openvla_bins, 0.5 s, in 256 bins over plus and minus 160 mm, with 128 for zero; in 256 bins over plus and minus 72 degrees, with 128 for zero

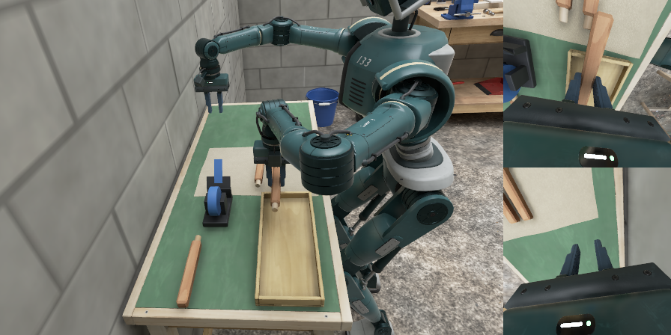R -128 -207 1204, 7 82 57, -99 0 11, 28. L 69 38 945, 7 83 56, 99 0 -13, 23. Base. Camera 1467, -7 -82 -57

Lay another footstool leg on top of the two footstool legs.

128 128 128 128 128 128 65 157 96 160 128 127 128 1 128 128 128
